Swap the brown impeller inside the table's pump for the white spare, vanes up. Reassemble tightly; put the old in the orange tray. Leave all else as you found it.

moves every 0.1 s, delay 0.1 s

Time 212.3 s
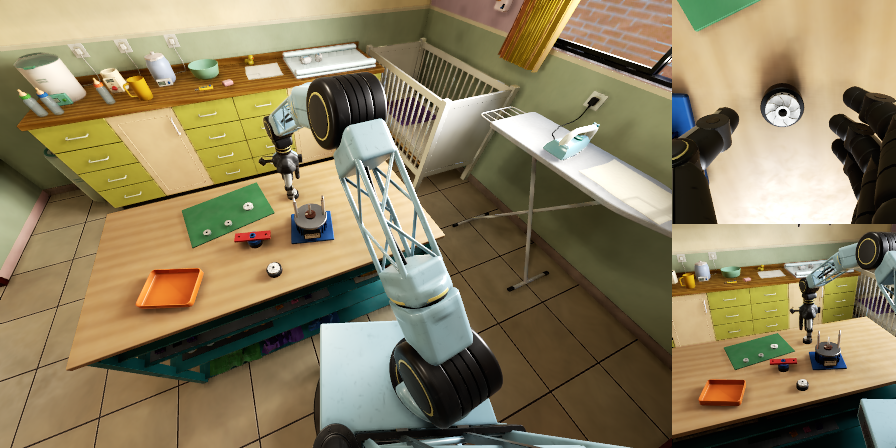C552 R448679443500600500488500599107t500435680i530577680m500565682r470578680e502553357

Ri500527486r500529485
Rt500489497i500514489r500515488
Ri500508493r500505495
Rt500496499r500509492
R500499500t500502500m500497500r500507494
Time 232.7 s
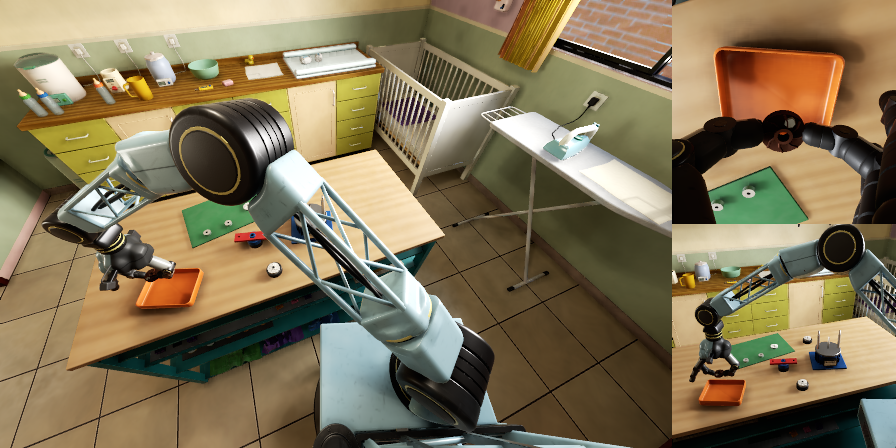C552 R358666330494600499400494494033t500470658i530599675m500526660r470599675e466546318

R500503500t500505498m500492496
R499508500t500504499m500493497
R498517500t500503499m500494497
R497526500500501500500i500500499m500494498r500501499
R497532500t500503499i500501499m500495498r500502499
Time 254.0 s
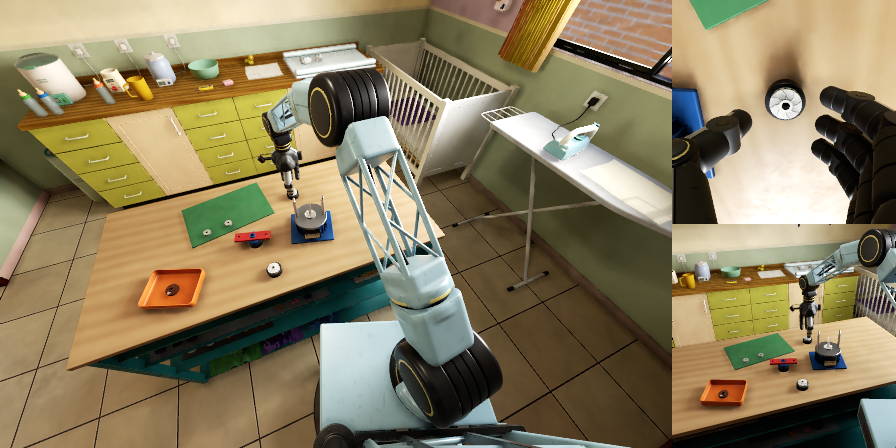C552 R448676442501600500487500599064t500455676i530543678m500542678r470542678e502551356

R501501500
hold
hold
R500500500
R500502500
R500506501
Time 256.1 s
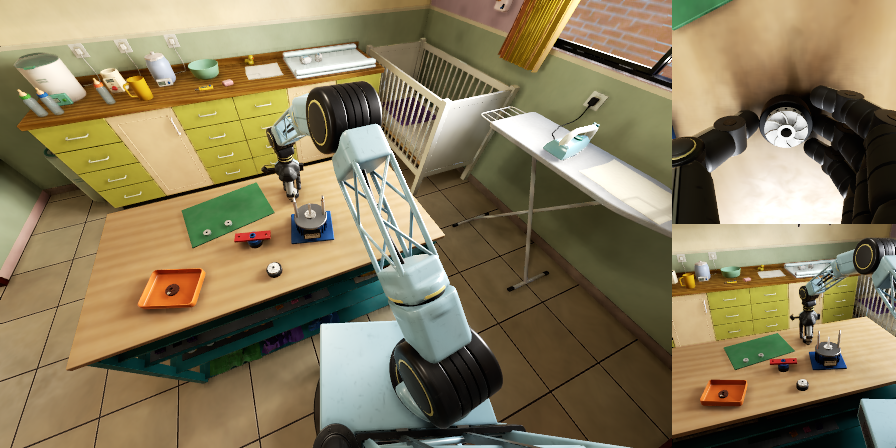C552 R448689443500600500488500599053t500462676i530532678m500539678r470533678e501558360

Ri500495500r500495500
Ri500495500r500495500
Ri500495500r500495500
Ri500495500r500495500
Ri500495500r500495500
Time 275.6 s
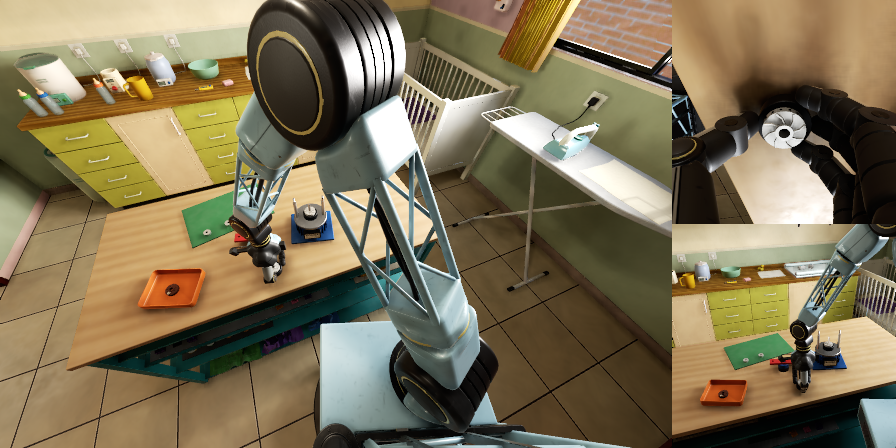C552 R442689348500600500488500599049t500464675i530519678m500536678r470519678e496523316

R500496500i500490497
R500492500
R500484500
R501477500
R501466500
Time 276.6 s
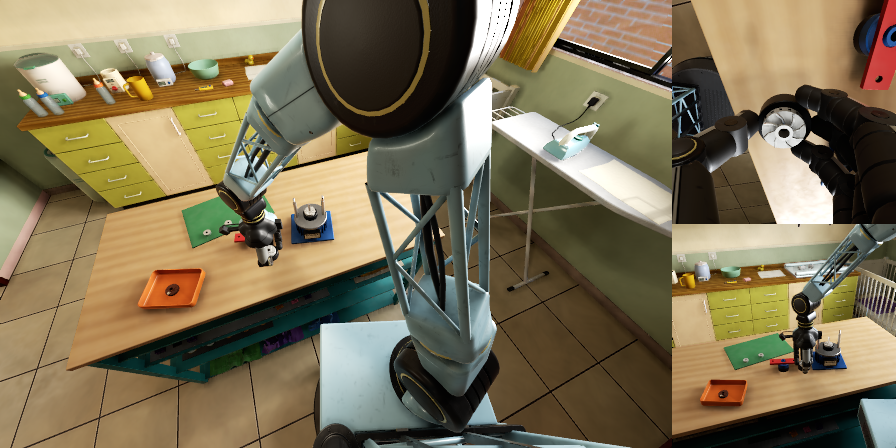C552 R444662351500600500488500599049t500464675i530519678m500536678r470519678e510512304

R517458527m500488497
R520463532
R523471537
R525477540
R526484543
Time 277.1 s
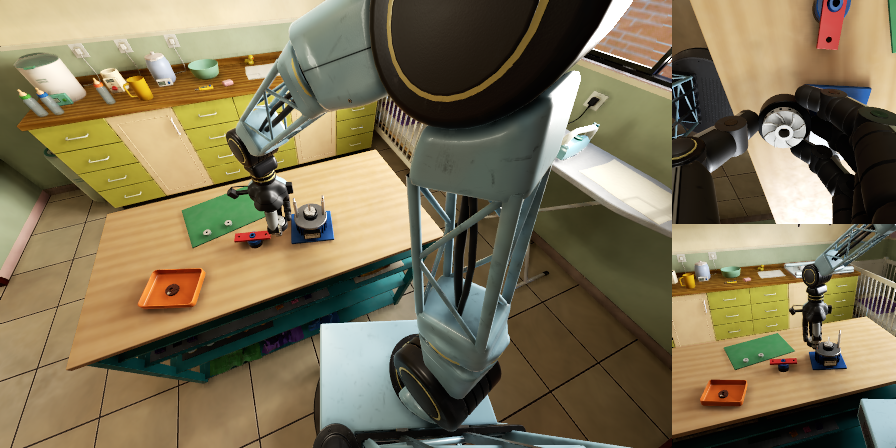C552 R454642367500600500488500599049t500464675i530519678m500536678r470519678e522507300

R527490545
R528496544
R527499543
R523502537t500521494i500488496m500489498r500489496
R519504530t500516496i500490497m500492499r500491497
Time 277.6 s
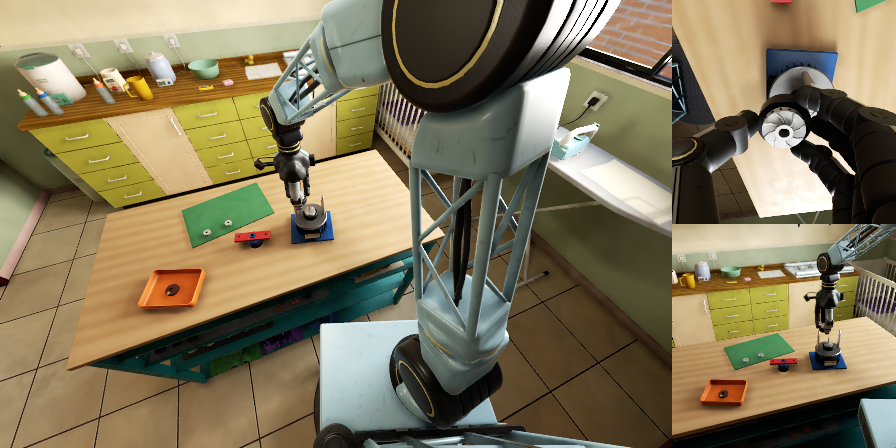C552 R468639389500600499488501599049t500464675i530519678m500536678r470519678e524509307

R513504521t500517495i500489496m500491498
R509503513t500516496i500490496m500491498
R504501506
R501500502501500500500
hold
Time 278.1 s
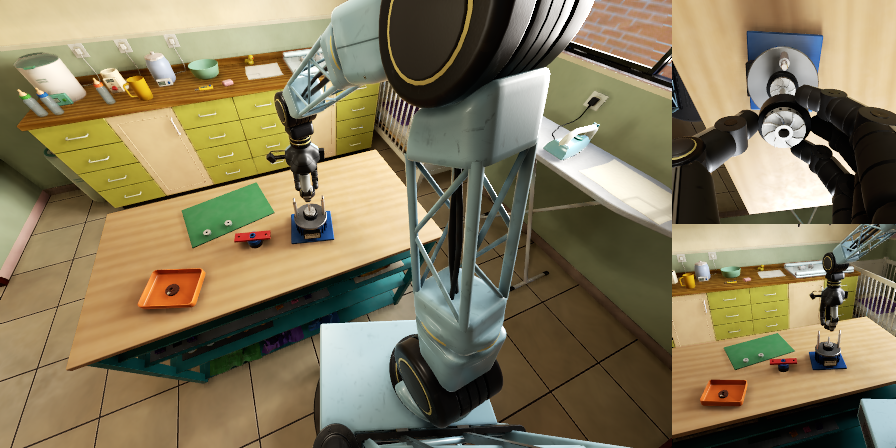C552 R473640398500600500488500599049t500464676i530519678m500536678r470519678e525511313

hold
R501506498
R501513498
R500524499
R499530500
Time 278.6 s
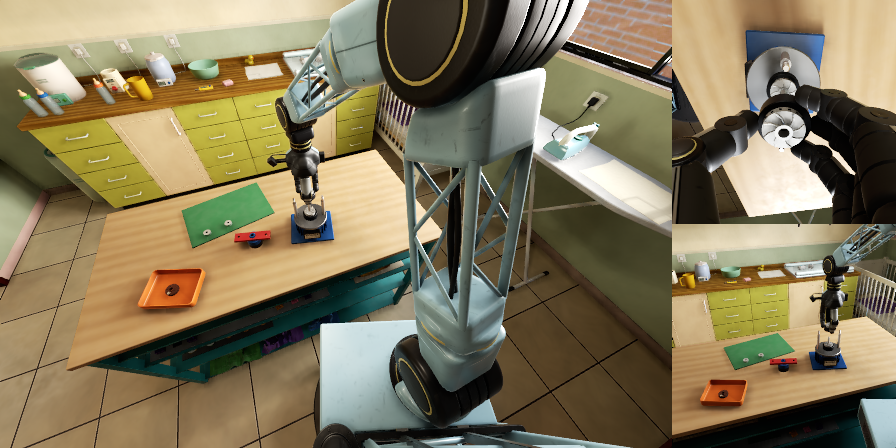C552 R473644397500600500488500599049t500464676i530519678m500536678r470519678e524512314

R500530499
R501523499t500518495r500490496
R501516500t500520494i500488496m500490498r500489496
R500511501t500519495i500489496
R500508500t500516496i500490497m500492498r500491497
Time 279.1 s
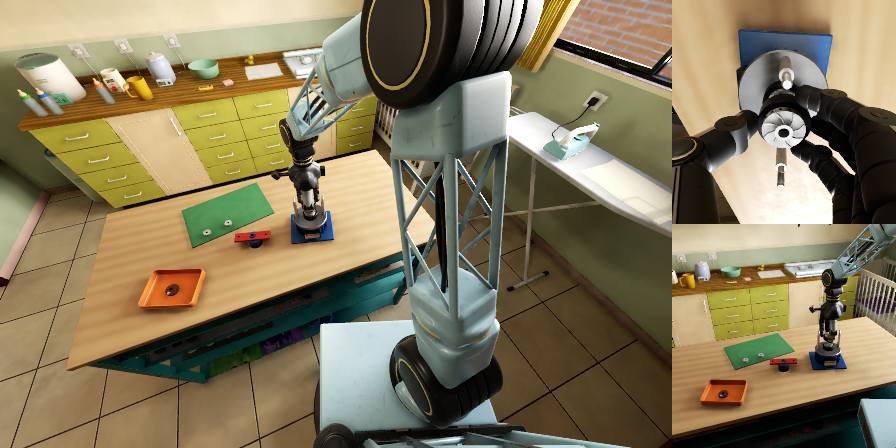C552 R473657397500600500488500599049t500464676i530519678m500536678r470519678e521515320

R500508499
R500513500t500518495m500491498
R500517500t500517496
R500514500
R500509500
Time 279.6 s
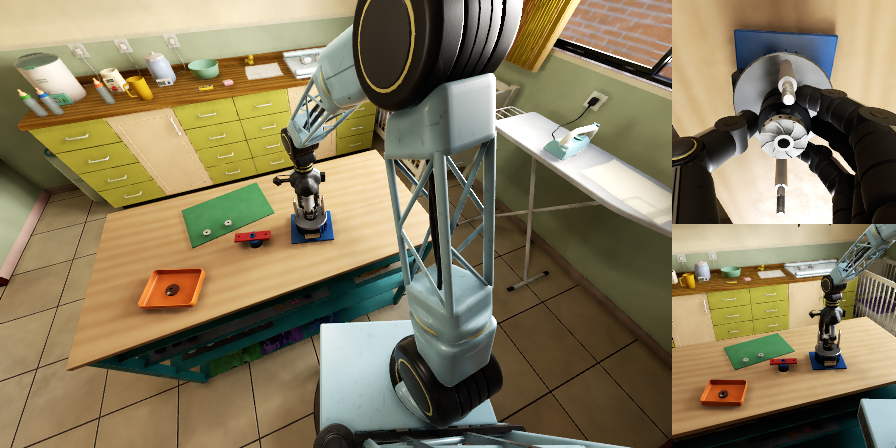C552 R473663397500600500488500599049t500464676i530519678m500536678r470519678e520517323

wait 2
Rt500518495
Rt500517496m500492499
Rt500513497i500493498m500494499r500493498
Rt500504499i500497499m500498499r500498499
Rt500499500i500501500m500500499r500501500
Rm500501500
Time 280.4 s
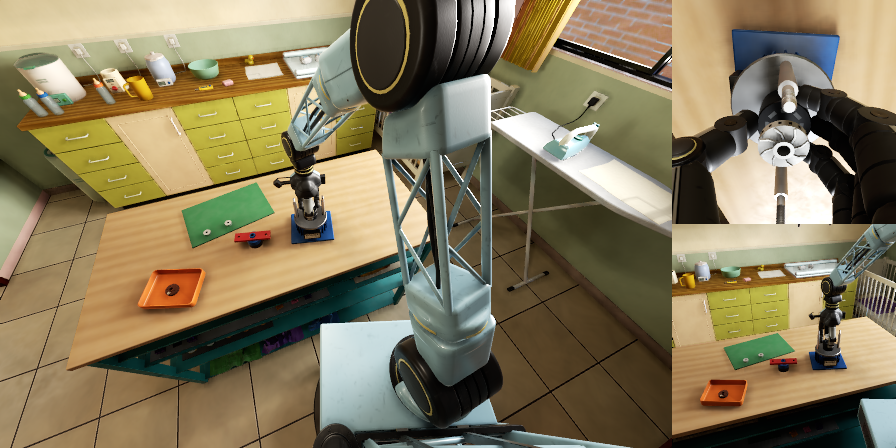C552 R473665397500600500488500599050t500463676i530519678m500536678r470519678e519518324

Ri500501500r500501500
Rt500499500i500501500m500501500r500501500
Rt500497500i500503500m500503500r500503500
Rt500493500i500509500m500507500r500510500
Rt500490500i500518499m500509500r500519499
Ri500518499m500508500r500518500
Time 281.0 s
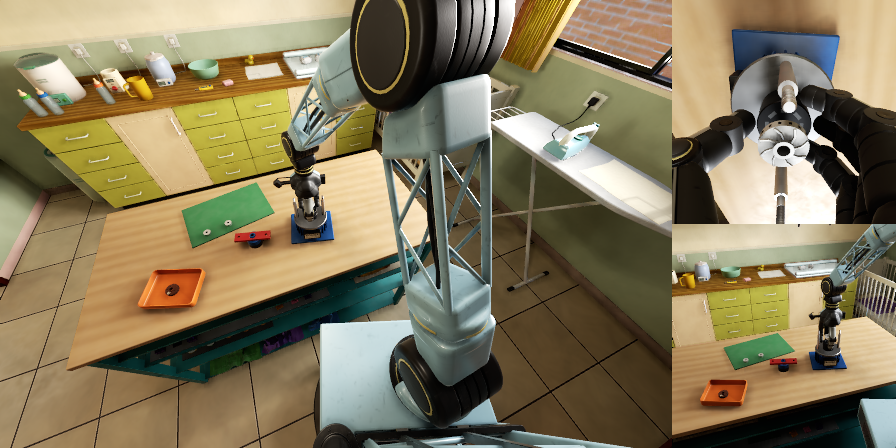C552 R473665397500600500488500599061t500457676i530526678m500542678r470526678e519518324

Rt500496500i500514500r500513500
Rt500499500m500501500
Rt500501500i500503500m500499500
Rt500502500m500498500
Rt500503500m500497500
R500499500m500497500
Rm500497500
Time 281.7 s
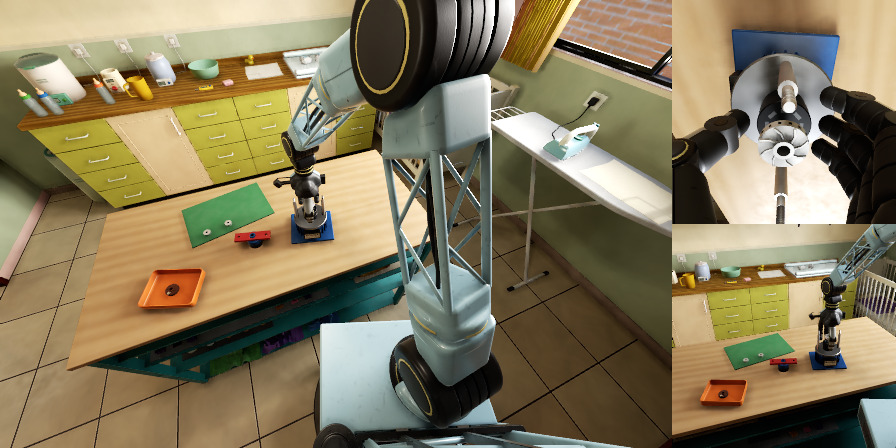C552 R473665397500600500488500599069t500454676i530543678m500545678r470542678e519518324

hold
R501499500
hold
hold
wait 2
R500499500
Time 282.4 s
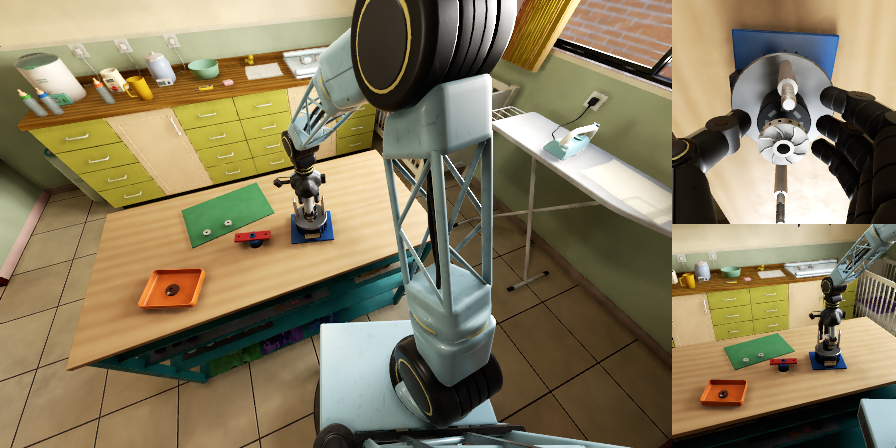C552 R473664397500600500488500599066t500455676i530543678m500543678r470542678e519518324

hold
hold
hold
R500496500
R500491500
R500482500
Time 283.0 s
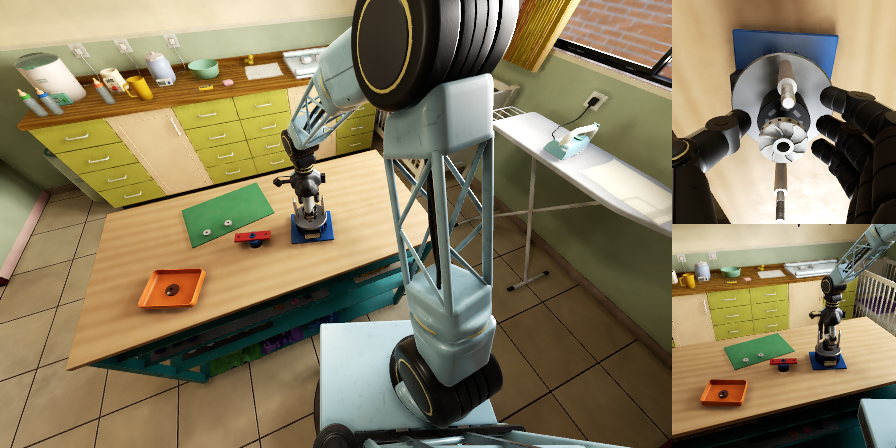C552 R473663397500600500488500599066t500455676i530543678m500543678r470542678e520518323

R500477500t500502500i500498500m500498500r500498500
R500474500t500505500i500495500m500495500r500495500
R501476500t500509500i500492500m500492500r500492500
R500481500t500511500i500490500m500490500r500490500
R500487501t500512500i500489500m500489500r500489500
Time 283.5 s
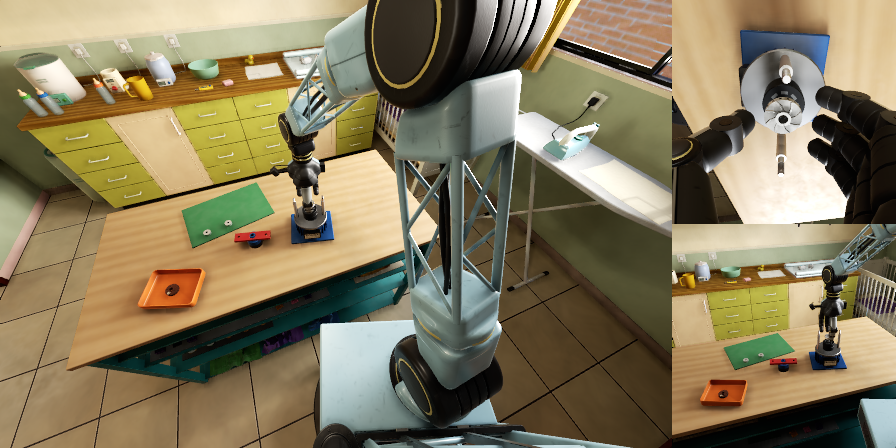C552 R473651397500600500488500599054t500460676i530537678m500538678r470537678e522514318

Rt500512500i500488500m500488500r500488500
Rt500512500i500488500m500488500r500488500
Rt500503499i500499500m500499500r500499500
Rt500511497i500495499m500495499r500495499
R500501500t500503500i500498500m500498500r500498500
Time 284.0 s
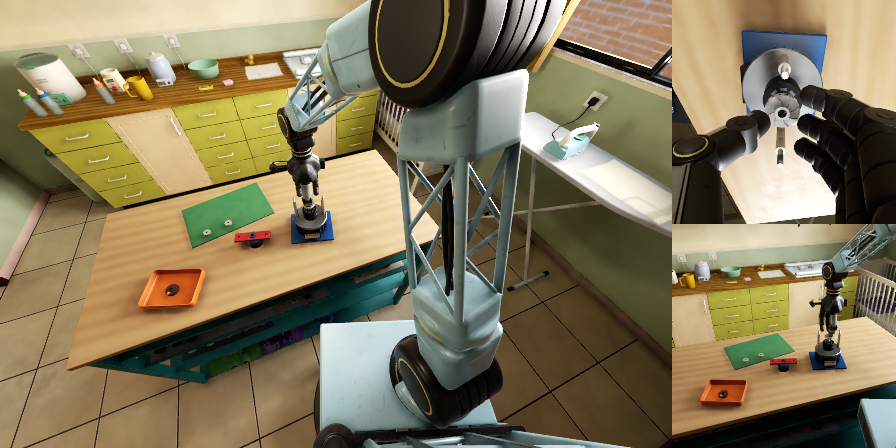C552 R473649397500600500488500599027t500474676i530524678m500525678r470524678e523513316

Rt500503500i500496500m500496500r500496500
Rt500502500i500498500m500498500r500498500
Rt500512496i500493498m500493498r500493498
R500501499t500500501i500499500m500498500r500499500
Rt500504499i500497500m500497500r500497500
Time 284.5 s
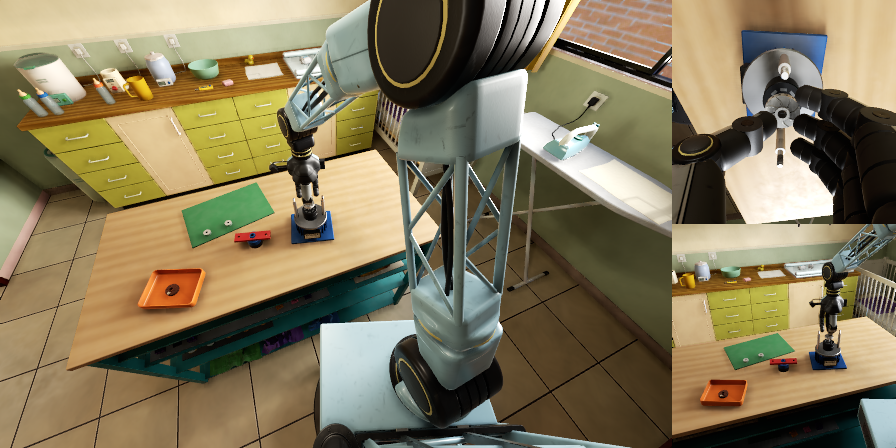C552 R473649397500600500488500599012t500483674i530518677m500518677r470517677e523513317

Rt500495502i500502501m500502501r500502501
hold
hold
R500503500
R500506500
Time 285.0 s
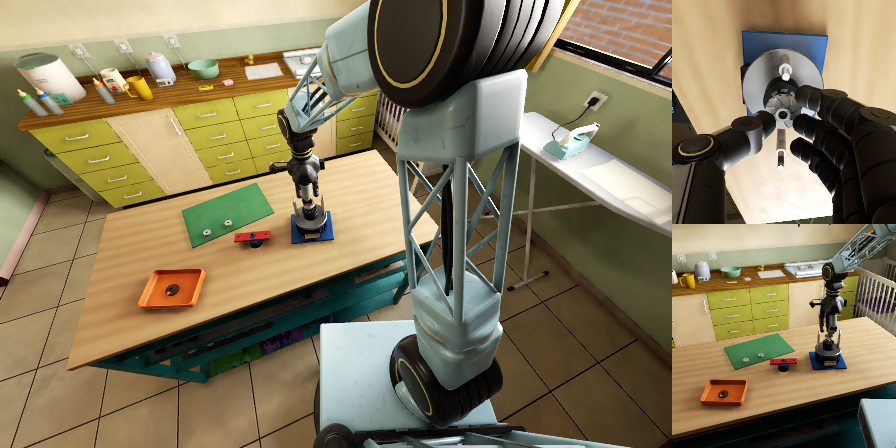C552 R473650397500600500488500599017t500479675i530519678m500519678r470519678e523513317

R500508500
R500508500
R500510500
R500513500
R500515500
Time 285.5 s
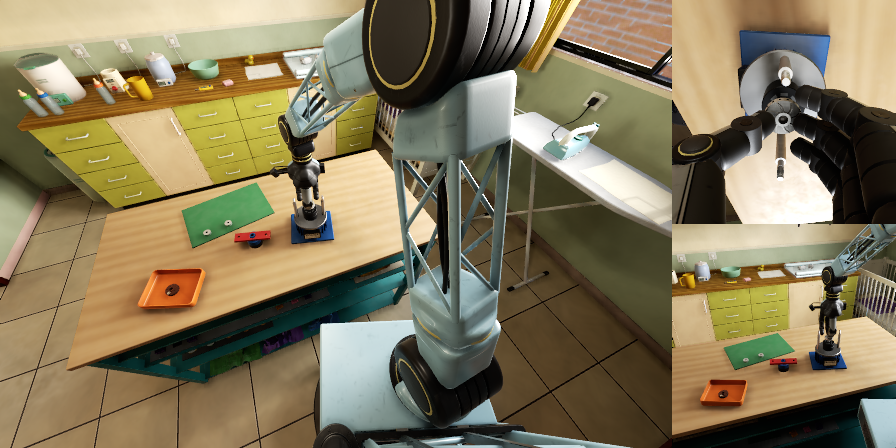C552 R473654397500600500488500599017t500479675i530519678m500519678r470519678e522515319

R500516500e500505510
R501514500t500499500
R501512500t500499501
R501511499m500503502
Rt500499501m500503503
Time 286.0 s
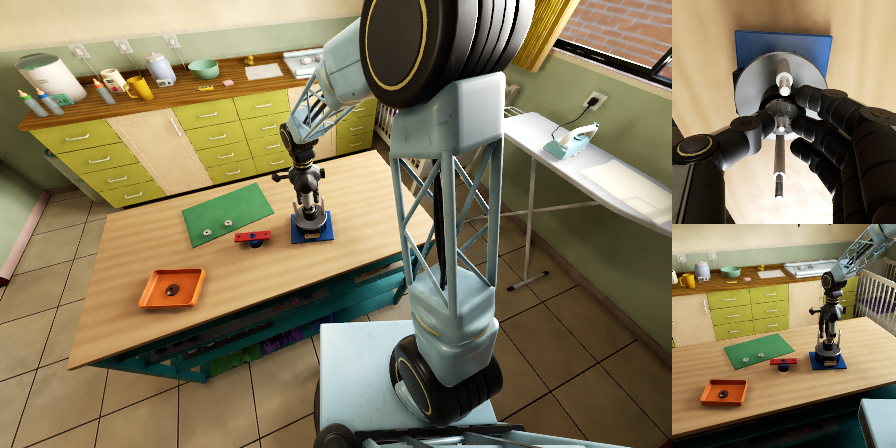C552 R472659398500600501488499599015t500479675i530519678m500517676r470519678e521516322

Rm500504503
Rm500504504
R501510499t500496501i500503500m500507504r500503500
R501505499t500491501i500506500m500512504r500507500
R501498499t500486501i500509500m500518504r500510500
R501485499t500482501i500511500m500525504r500511500
R500472500t500486500i500512500m500527502r500511500
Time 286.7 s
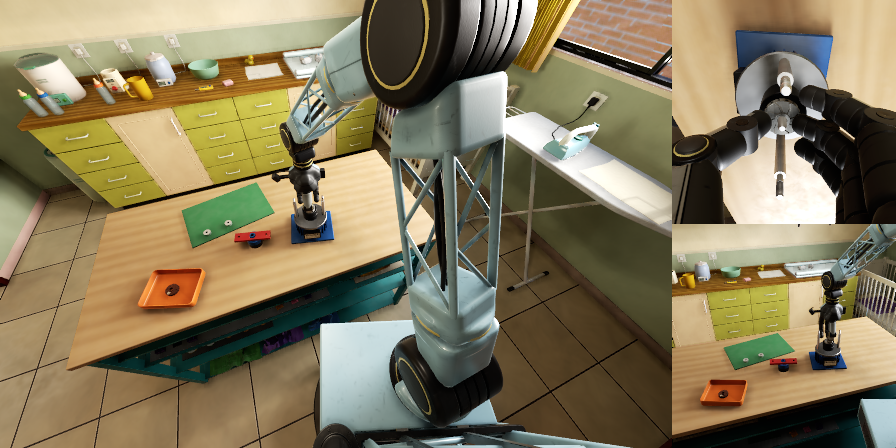C552 R473658397500600500488500599026t500472676i530524678m500521677r470525678e522516321

R500463500t500490499i500512500m500511499r500511500
R500463500t500492499i500511500m500504498r500511500
R498471499t500495500m500499499
R494479498
R483486495
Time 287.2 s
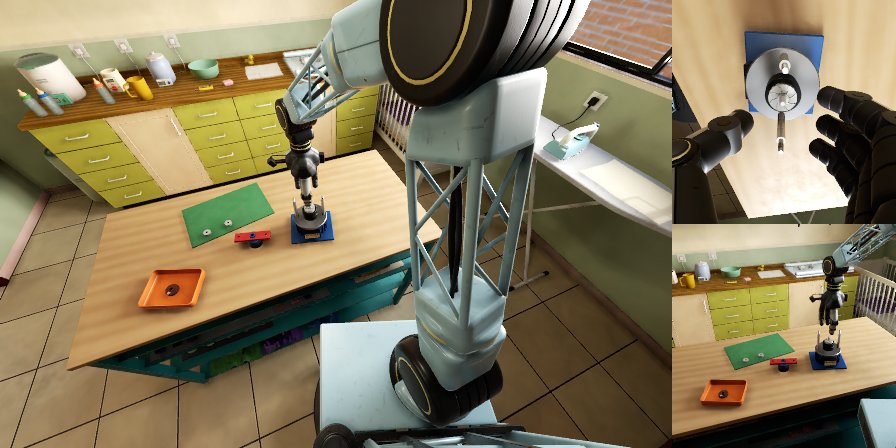C552 R472642397500600500488499599064t500456676i530541678m500543678r470541678e525512314

R472489491
R460495486
R453500484
R450507483
R450512483
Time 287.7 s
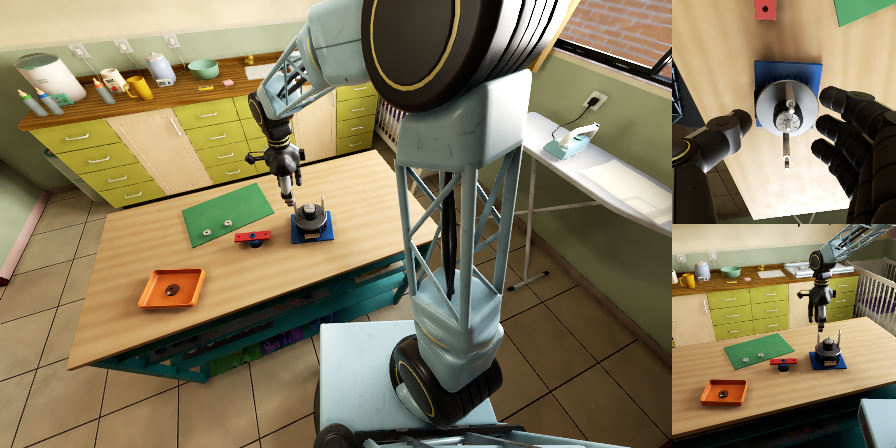C552 R457638392500600500488500599065t500455676i530542678m500543678r470542678e520512313

R451518483
R453524484
R457530485
R461535487
R468540489
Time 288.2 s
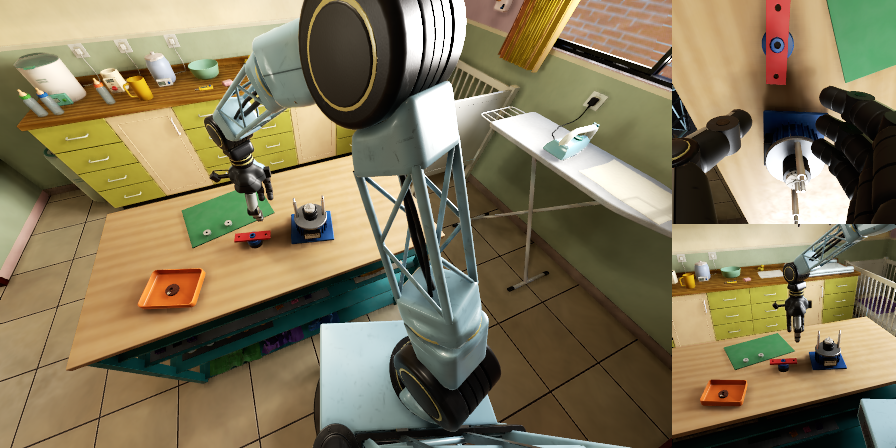C552 R432648383501600500488500599065t500455676i530542678m500543678r470542678e506519318

R474543491
R482540493
R488534496
R494524498
R497516499
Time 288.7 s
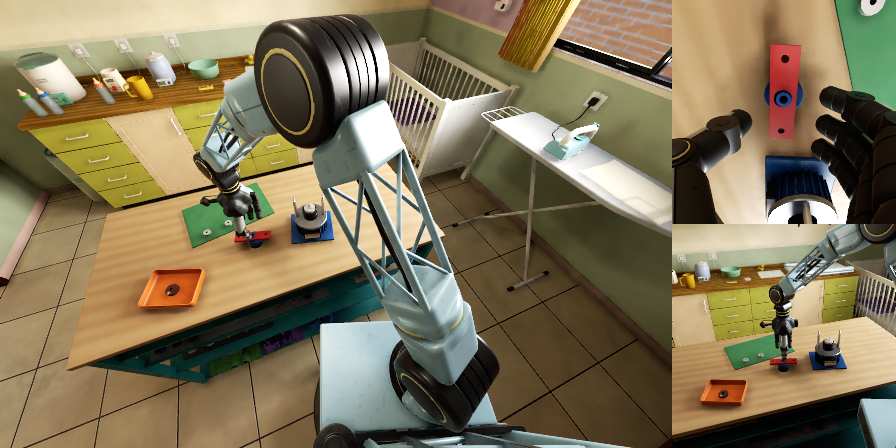C552 R419669379501600500488500599065t500455676i530542678m500543678r470542678e493529324

R499508499
hold
hold
hold
R501505501
R501511501500499500500
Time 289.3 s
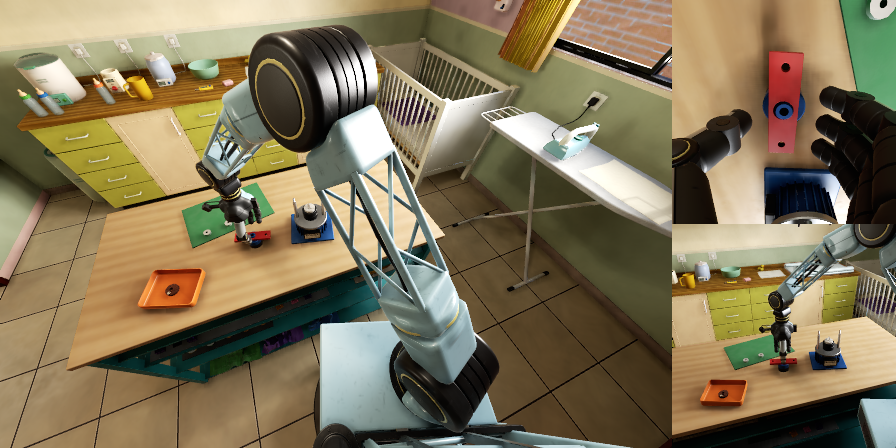C552 R418673379500600500488500599065t500455676i530542678m500543678r470542678e491531326

R501520501
R500527500
R500529499
R500526499t500502500i500499500m500498500r500499500
R501518500t500501499i500500501m500499499r500500501
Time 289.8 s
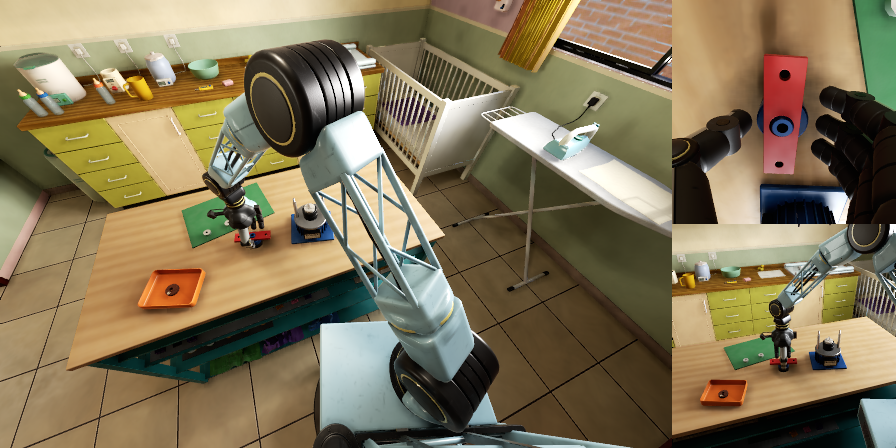C552 R419684379501600500487500599065t500455676i530542678m500543678r470542678e488535329

R501511500t500507499i500497500m500497499r500497500
R500505500t500501500i500499500m500498500r500499500
R500502500m500500501
Rt500509498i500495499m500495499r500495499
Rt500501500i500499500m500499500r500499500
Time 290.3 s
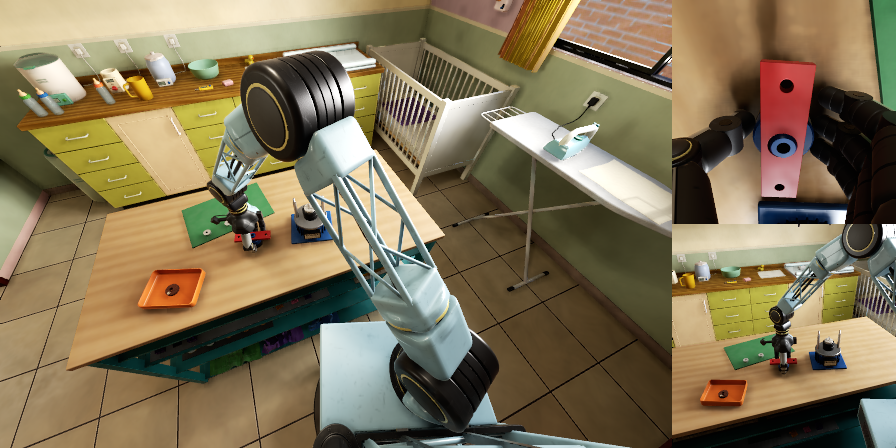C552 R419689379500600500487500599059t500458676i530541678m500541678r470541678e485538331

Ri500496500m500496500r500496500
Ri500496501m500500501r500496501
Ri500495500
Ri500495500m500501500r500495500
Ri500495500r500494500
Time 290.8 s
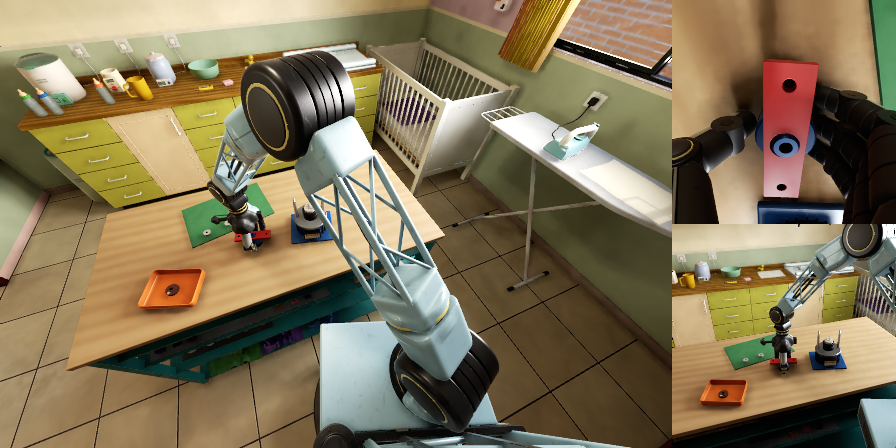C552 R419689379500600500487500599055t500460676i530535678m500539678r470535678e485538331

Ri500495500r500494500
Ri500495500r500495500
Ri500495500r500494500
Ri500495500r500494500
Ri500495500r500494500
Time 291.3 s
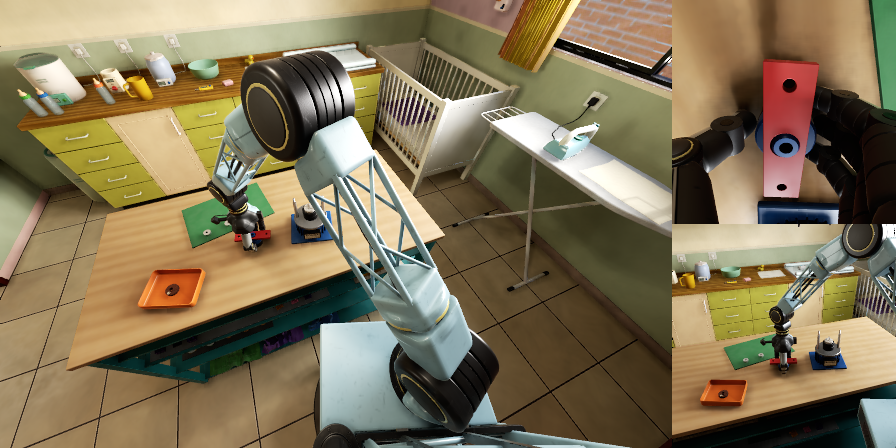C552 R419689379500600500487500599056t500460676i530528678m500539678r470527678e485538331

Ri500495500r500494500
Ri500495500r500494500
Ri500495500r500498500
Ri500495500r500501500
Ri500495500
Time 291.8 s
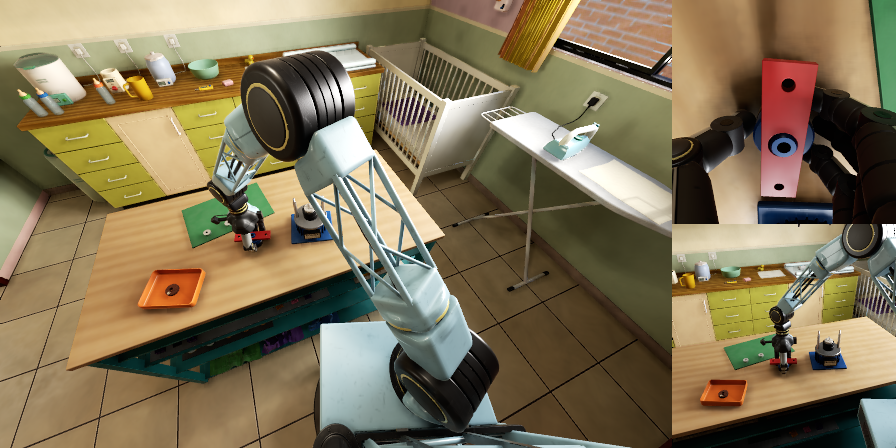C552 R419689379500600500487500599056t500460676i530520678m500539678r470520679e485538331

Rt500504500i500498499m500497500r500496499
Rt500514497i500495497m500493498r500491497
Rt500523494i500490496m500488498r500487496
Rt500524493i500488495m500489497r500488495
Ri500487496m500488498r500486496
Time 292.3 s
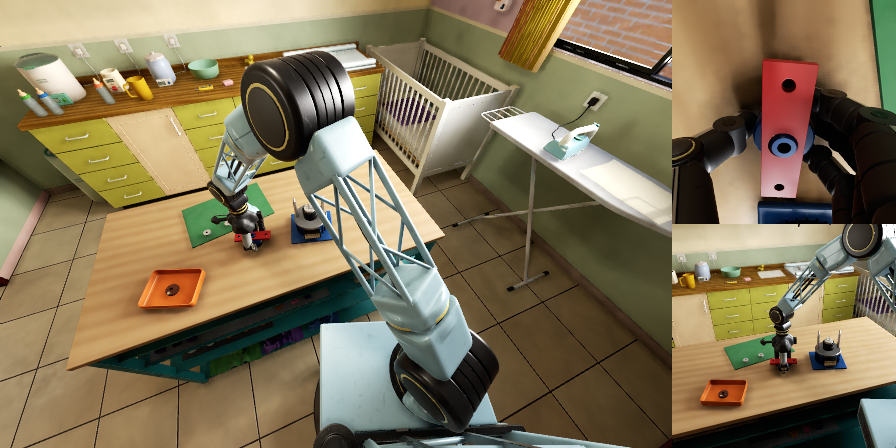C552 R419689379500600500487500599050t500463675i530518678m500535677r470518678e485538331

Rt500518496i500490497m500491499r500489497
Rt500515496i500491498m500492499r500490497
hold
Rt500516496
hold
R500496500
R500492500
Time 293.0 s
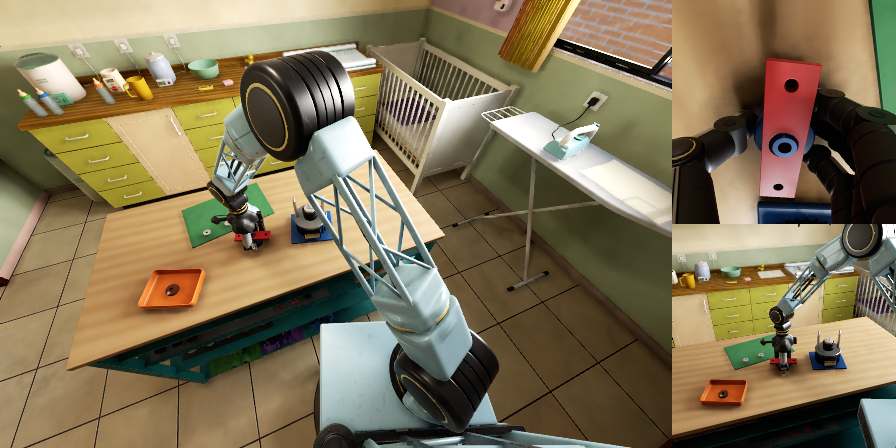C552 R419689379500600500487500599049t500463675i530517678m500535678r470518678e485538331

R500484500t500517495i500491496m500491498
R501475500t500520495i500490496m500490498r500488496
R501463500t500522493i500489495m500489497r500487495
R502455500t500523493i500488495m500488497
R506450501
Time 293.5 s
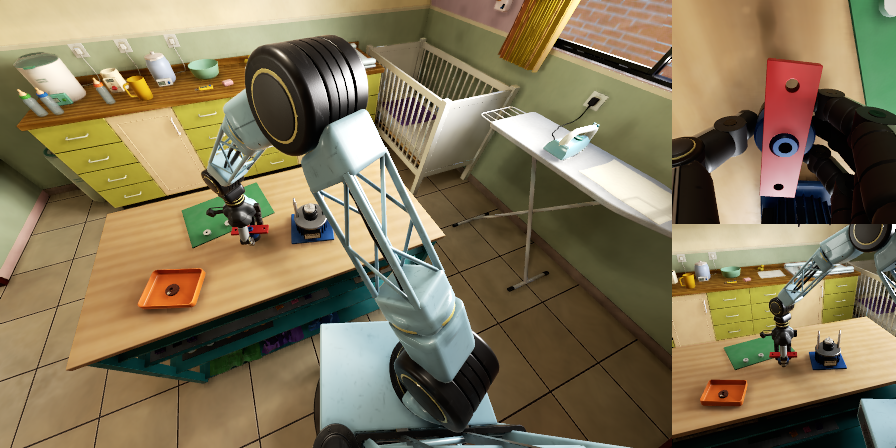C552 R419677379500600500487500599048t500463675i530517678m500535678r470517678e489533328

R511449503i500489496r500487495
R517449506
R523451508
R529457510
R535462512
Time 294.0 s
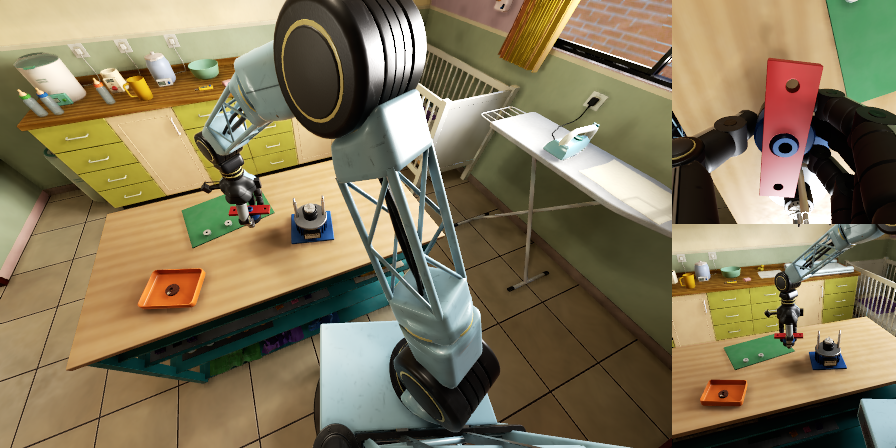C552 R427652382500600501487499599048t500463675i530517678m500535678r470517678e501522319

R541469514
R546475516
R548483517
R549489516
R549493516
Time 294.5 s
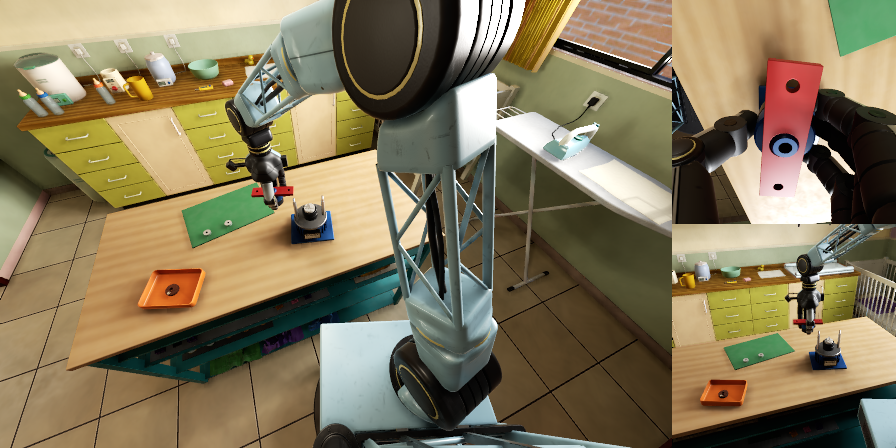C552 R449639389500600500487500599048t500463675i530517678m500535678r470517678e515514314

R548497516
R541501515500501500500
R533504511
R523503507
R515501505500500499500
